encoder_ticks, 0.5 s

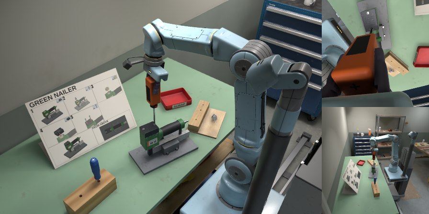R joints -1 3 6 95 -18 94 84, 449 82 371, 4 18 -98, 96 -28 -1, 41. Torso joints 474. Base. Camera -189 726 1016, 52 -57 -64, -74 -67 0
2035,2081,2119,3134,1844,3113,3000,41,474,0,0,2048

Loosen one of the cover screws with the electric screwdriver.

2020,2092,2129,3084,1822,3155,3013,32,474,0,0,2048
